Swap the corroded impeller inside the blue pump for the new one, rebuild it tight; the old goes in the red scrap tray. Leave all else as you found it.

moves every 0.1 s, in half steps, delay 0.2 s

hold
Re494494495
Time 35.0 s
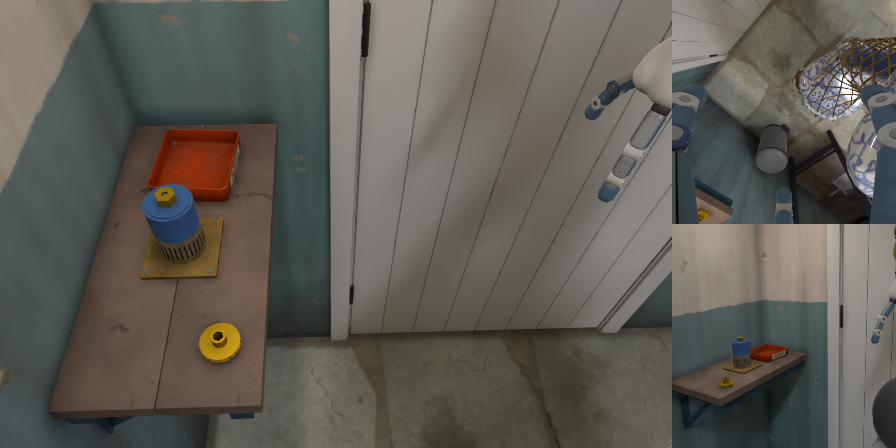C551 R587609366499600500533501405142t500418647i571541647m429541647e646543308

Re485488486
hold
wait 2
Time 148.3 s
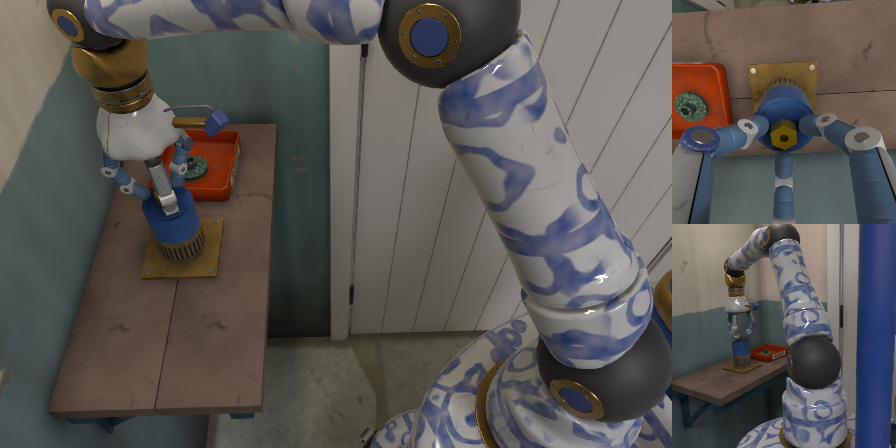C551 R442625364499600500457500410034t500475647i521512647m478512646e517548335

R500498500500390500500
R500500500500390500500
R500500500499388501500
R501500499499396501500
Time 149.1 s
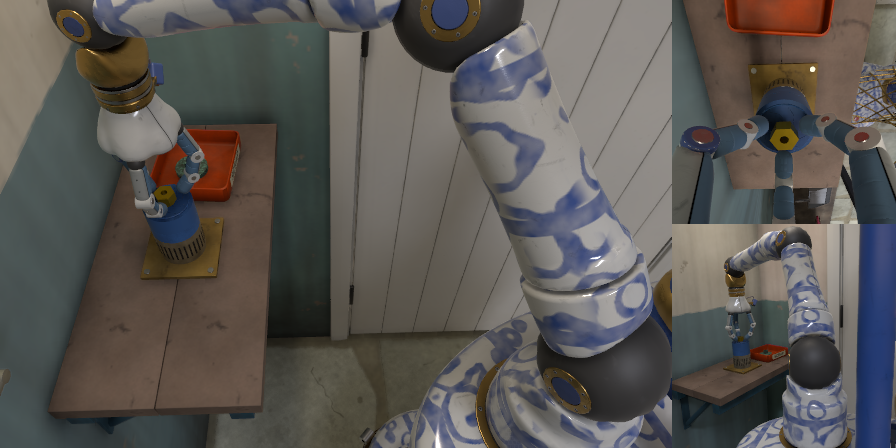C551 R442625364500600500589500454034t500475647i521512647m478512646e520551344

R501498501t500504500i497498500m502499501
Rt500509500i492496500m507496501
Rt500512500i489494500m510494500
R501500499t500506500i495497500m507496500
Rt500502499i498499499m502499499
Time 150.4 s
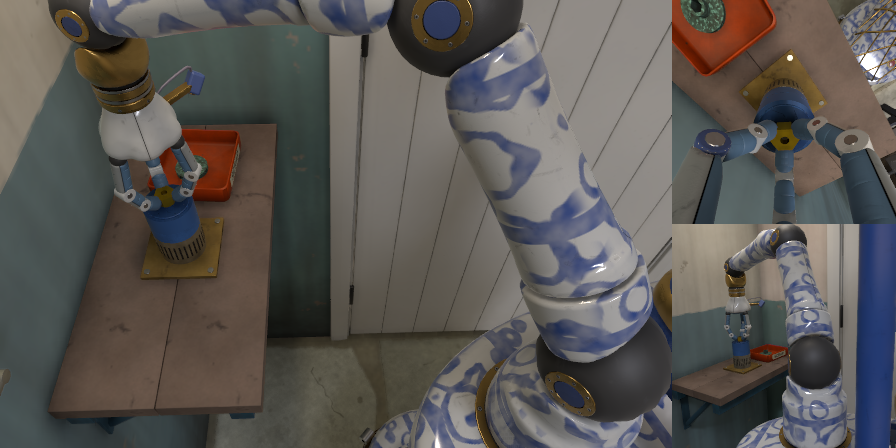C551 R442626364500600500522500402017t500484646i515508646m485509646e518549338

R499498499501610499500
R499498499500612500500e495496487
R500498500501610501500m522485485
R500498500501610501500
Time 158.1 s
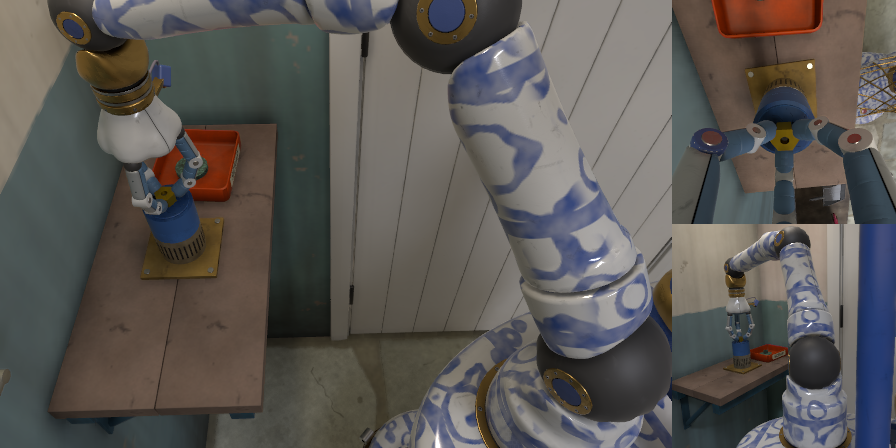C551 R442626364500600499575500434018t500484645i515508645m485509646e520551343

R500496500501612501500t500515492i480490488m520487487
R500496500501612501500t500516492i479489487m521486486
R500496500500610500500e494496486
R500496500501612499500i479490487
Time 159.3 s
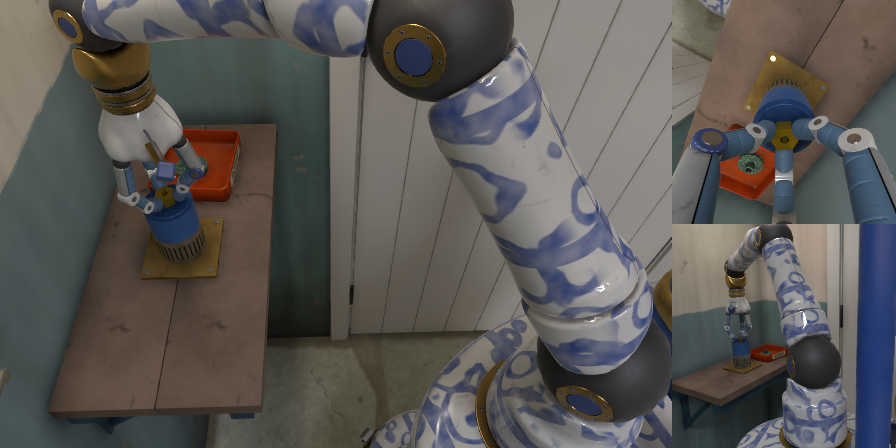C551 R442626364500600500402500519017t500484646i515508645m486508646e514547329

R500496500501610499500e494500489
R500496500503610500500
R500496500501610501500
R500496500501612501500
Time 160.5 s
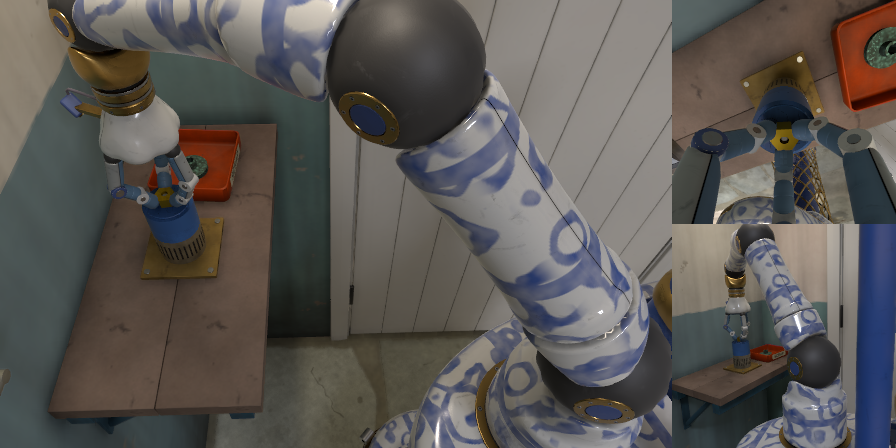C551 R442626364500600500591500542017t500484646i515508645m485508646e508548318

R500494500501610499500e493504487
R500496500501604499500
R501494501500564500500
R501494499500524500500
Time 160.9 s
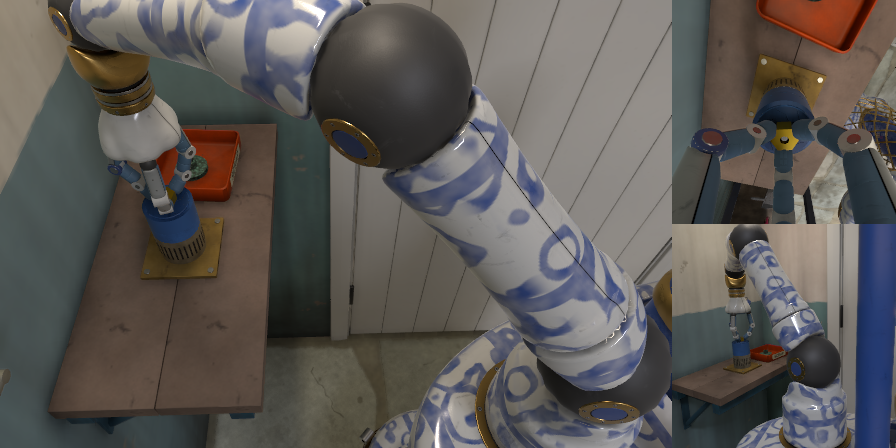C551 R442626364500600499593500464017t500484645i515508645m485508646e506549316

hold
Rt500514493i483492490m518488488
Rt500511495i486493493m514490492
Rt500504499i495498498m505497498
Rt500499500i501500500m499500500
R500496500500498500500m499501500
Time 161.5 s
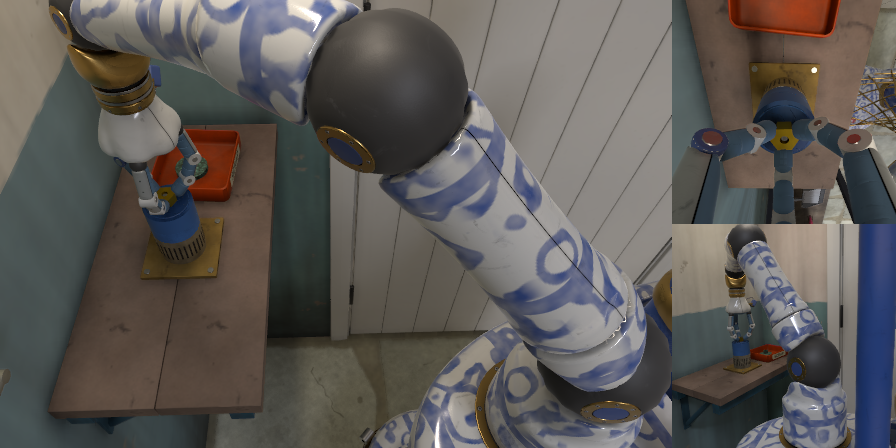C551 R442626364500600499589500454018t500483646i515509646m485508646e505549315

R500498500500490500500t500499499i501501499m499501499
R500500500500456500500t500498499i501501499m499501499
R500500500500418500500t500495500i504502500m496503500
R500500500500398500500t500495501i505503501
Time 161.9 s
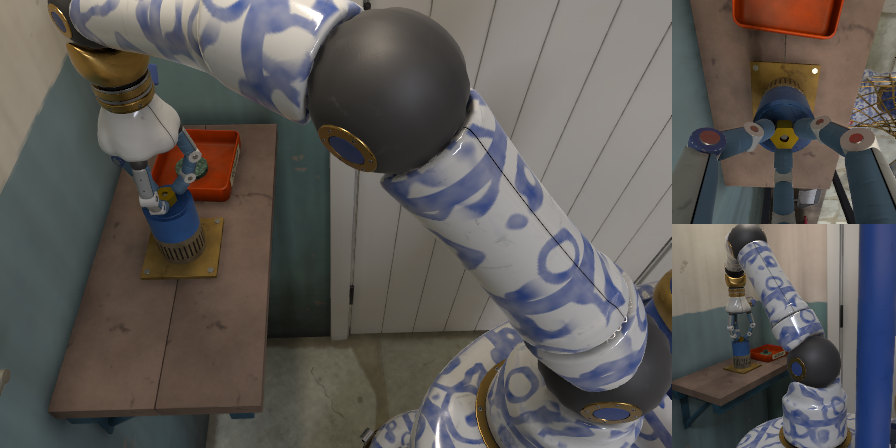C551 R442626364500600499595500468023t500481646i517510645m483509646e506549316

R500500500500396500500t500496501
R500500500500398500500i502501501m498501500
R500500500499396501500
R500500500499396501500t500499500
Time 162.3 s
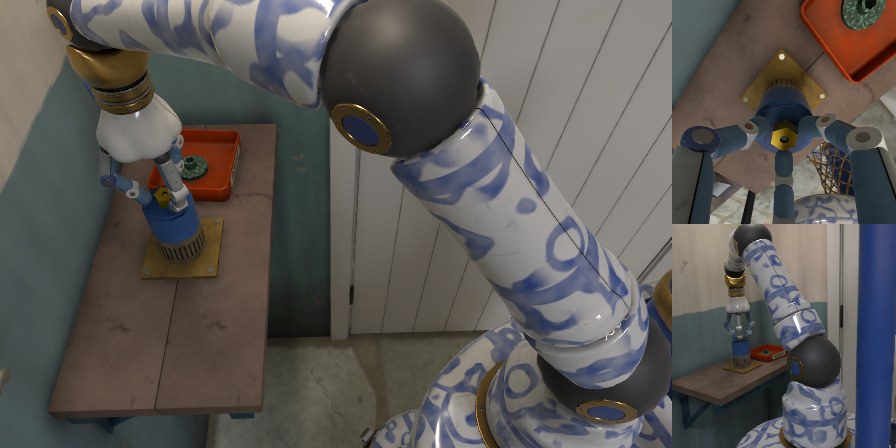C551 R442626364500600500590500543033t500476646i521512646m479512646e508548319

R500500500500396500500
R501500499499396499500
R500498500499396499500
R500498500499398501500
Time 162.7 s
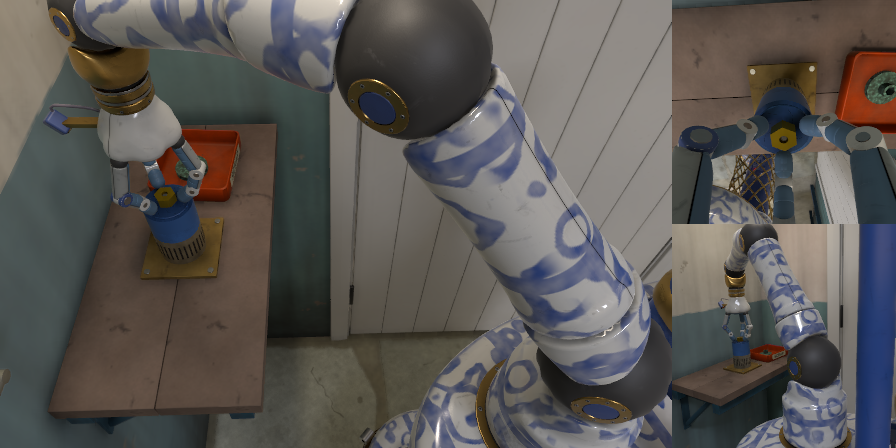C551 R442626364500600500534500594034t500475646i522512647m479512646e510548322

R500500500499396501500
R501500501500396500500
R500500500500398500500
R500498500499396499500e512500522
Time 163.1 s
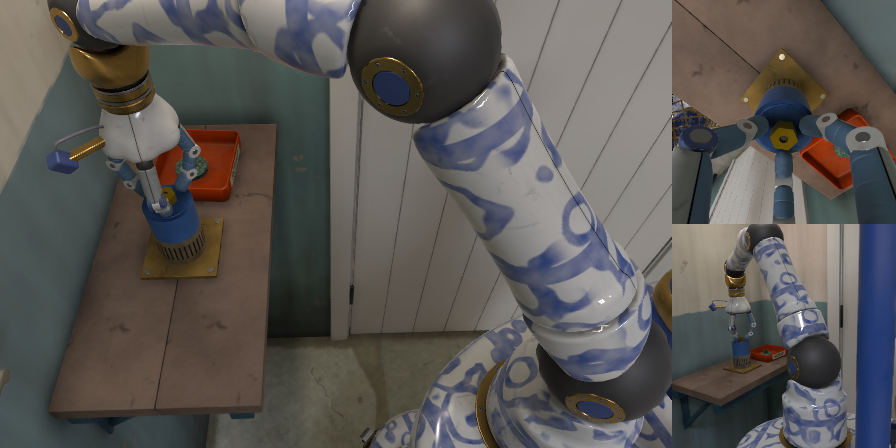C551 R442626364500600500458500591034t500475646i522512647m479512646e512547325

R500498500499404499500
R500500500500440500500
R500500500
hold
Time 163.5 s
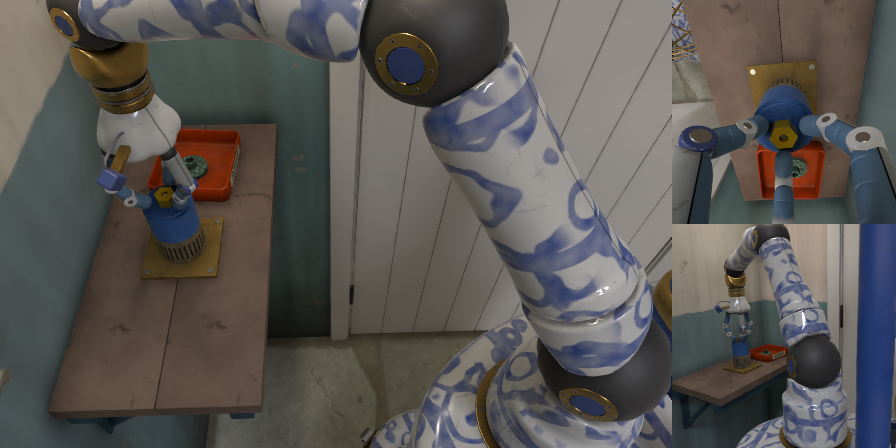C551 R442626364500600500412500547034t500475646i522512647m479512646e514547329

hold
Rt500502500i498499500m502499500
R501502499t500508500i493496500m507496500
Rt500511500i490494500m510494500
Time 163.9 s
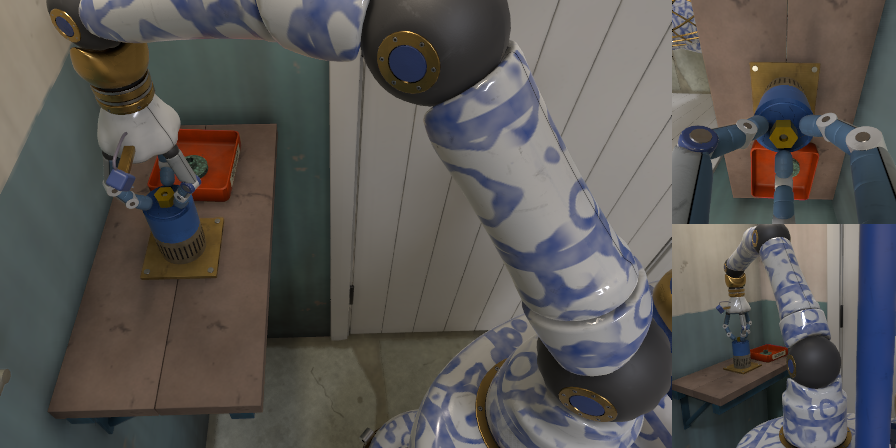C551 R442626364500600500411500546033t500475646i521512647m479512646e514547329

R500500500t500504500i497498500m503498500
Rt500507496i489494494m510494494
R500500500500508500500t500518489i476486483m523487483
R500498500500546500500t500528482i466481471m534481472
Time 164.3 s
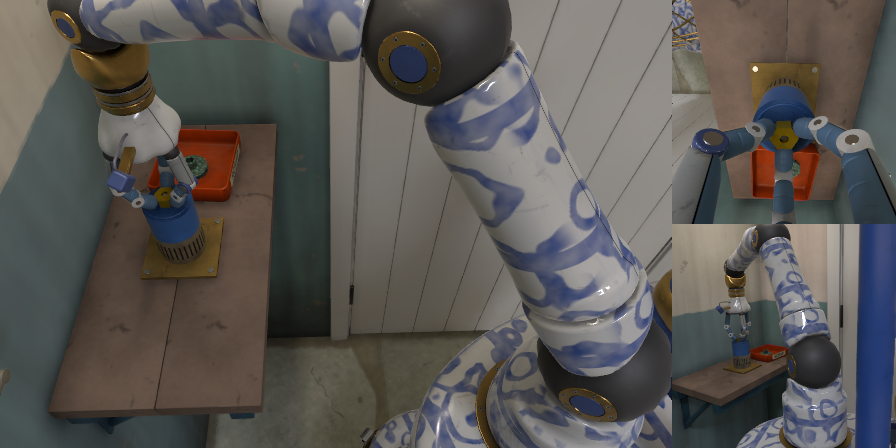C551 R442626364500600500411500546021t500482647i516509647m484509647e514547329

R500498500500588500500t500528482i466481471m533481472
R500496500500606500500
R500496500501610501500m532481473
R499496499501610501500
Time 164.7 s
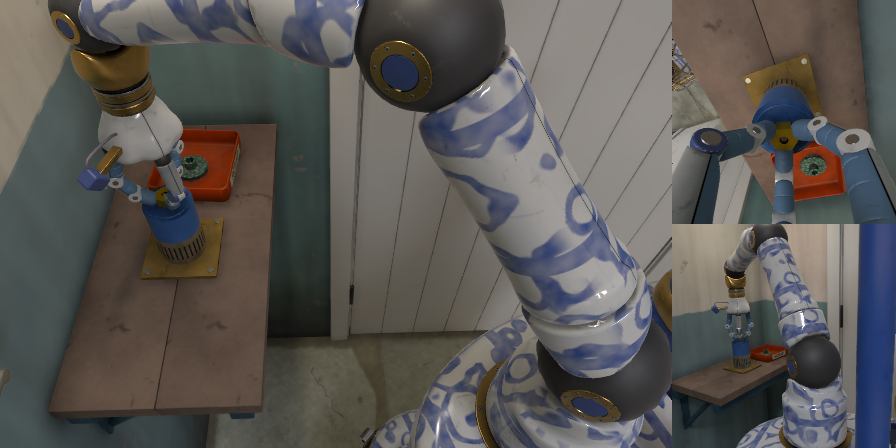C551 R442626364500600499448501586017t500484645i515508645m486508645e512547326

R500496500500610500500
R500496500501610499500
R500496500501608499500
R497496500501592501500
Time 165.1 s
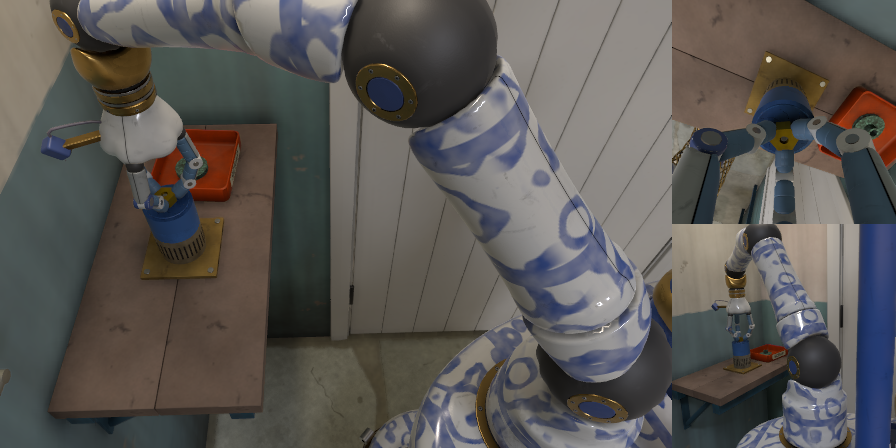C551 R442626364500600499529500596017t500484645i516506645m488509645e510547322

R497496500501574501500i463485472m529477474
R497496503500568500500i462487472m527475474
R497496503501566499500
R497496503503566500500i460489471m525473474
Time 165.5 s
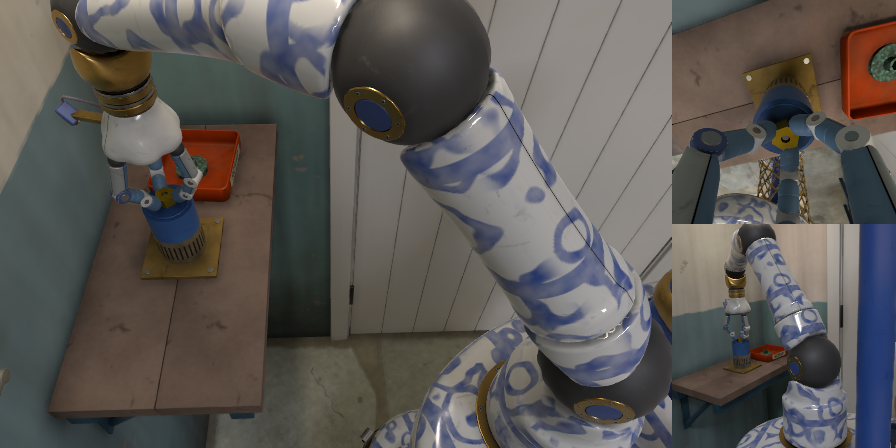C551 R442626363500600499578501563017t500484645i518504645m491512644e508548319

R499496501501564501500
R499496501500564500500e497502497
R499496501500562500500
R501496501500538500500
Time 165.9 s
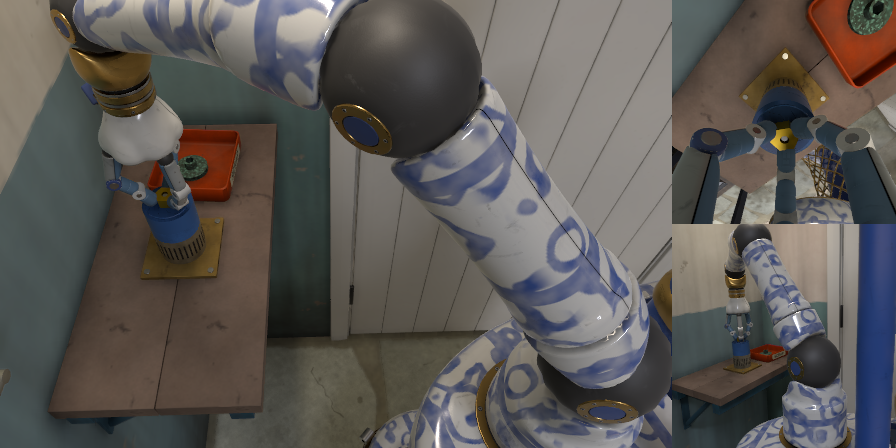C551 R442626364499600500597501525017t500484645i516506646m488510645e507548318

R500496500500514500500t501527483m528474472
hold
hold
R501496501500526500500
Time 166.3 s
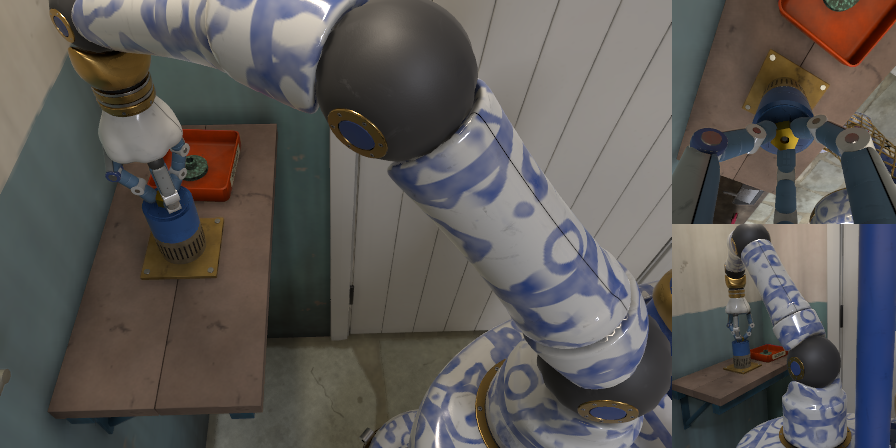C551 R442626364500600499600500502017t500484645i516506646m488510645e507548317

R501496501500546500500
R500496500501534499500
Rt501527483i462488471m527473473
R501496501500504500500
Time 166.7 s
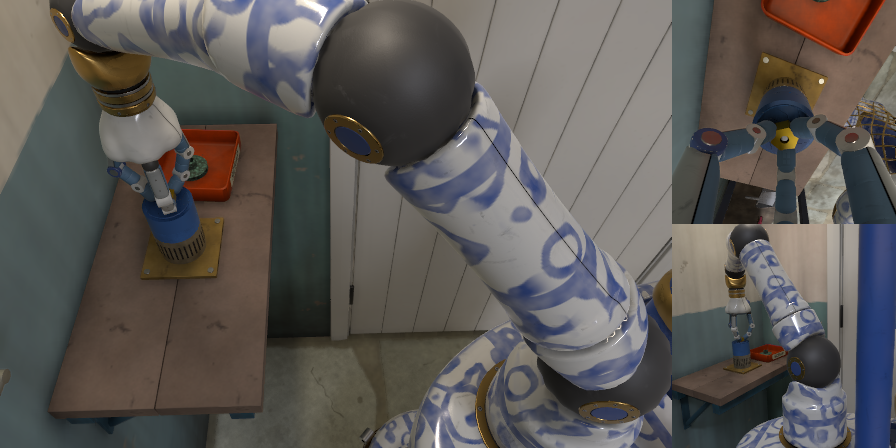C551 R442626364500600500598500481017t500484645i516506646m488510645e506549316

Rt501527483i461489470m526472472
Rt501521488i469487479m524479479
Rt500507497i488497495m508492495
Rt500499500i500501500m499500500
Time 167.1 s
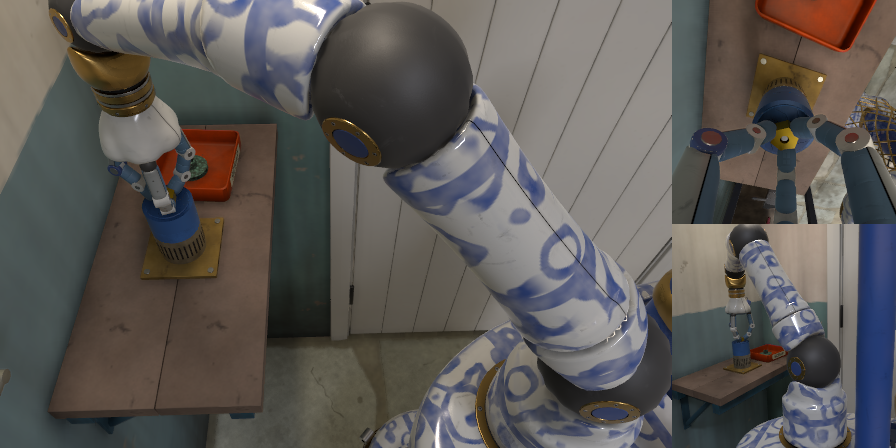C551 R442626364500600500598500481017t500484645i516506646m488510645e506549316

Rt500499500i501501500m499500500
R500496500t500499500m499500500
R500490500t500499499i501501499m499500499
R500482500t500495500i505504500m494502500
R504464498t500487500i510508500m487505500
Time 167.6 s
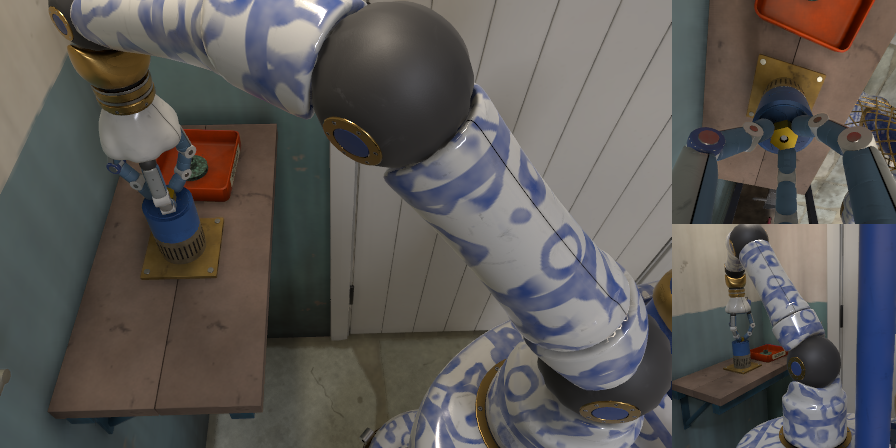C551 R442626364500600500598500480022t500481646i518507646m486512646e506549316

R510446495t500483501i514510501m484507501
R522430488i511508501m487506501
R536422482i506505500
R545426476
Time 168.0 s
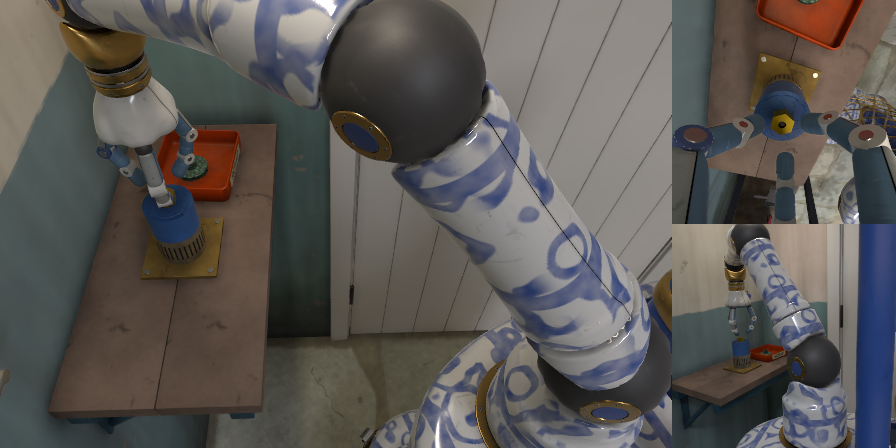C551 R443617363500600500598500480050t500466646i529515646m473517646e510546315

R546438475
R538458481i501501500m499500500
R527478487
R511492494
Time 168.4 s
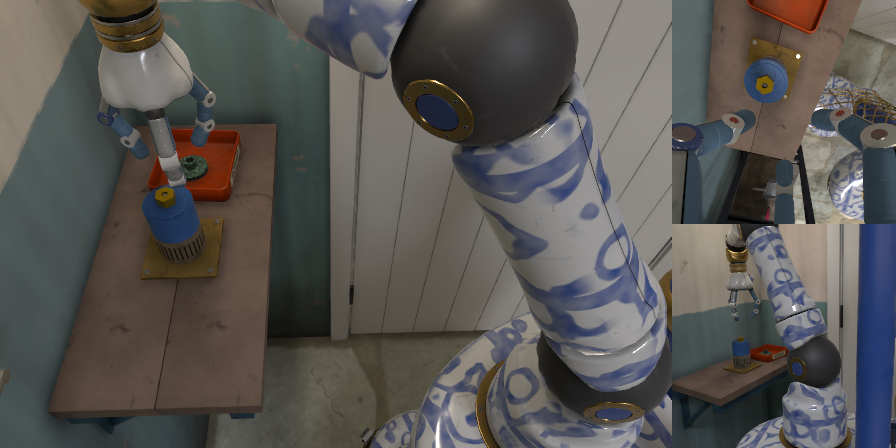C551 R452603359499600500598501480059t500463646i532518646m468519647e518540312

hold
R500500500
hold
hold
